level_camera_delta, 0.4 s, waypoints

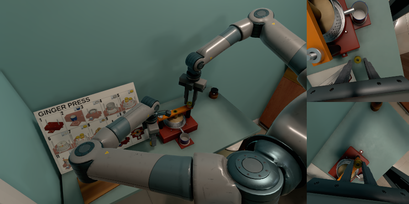R 172 677 709, 0 100 0, 85 0 -53, 32. L -39 796 556, 1 100 0, 25 0 -97, 46. Base. Camera 841, -3 68 73, 100 4 0

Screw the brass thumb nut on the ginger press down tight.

R500500499500458500515 L500500500 B500500500
